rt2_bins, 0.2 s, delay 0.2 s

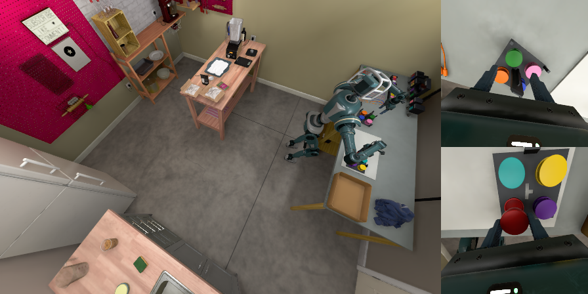R 305 -345 104, 1 0 -100, -3 -100 0, 53. L 531 224 140, 0 -1 -100, -3 -100 1, 69. Base. Camera -783 -1209 1476, -15 39 -91, 96 28 -4

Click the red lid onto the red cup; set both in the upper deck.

0 128 128 113 128 128 128 154 128 128 128 128 128 128 95 128 128 128
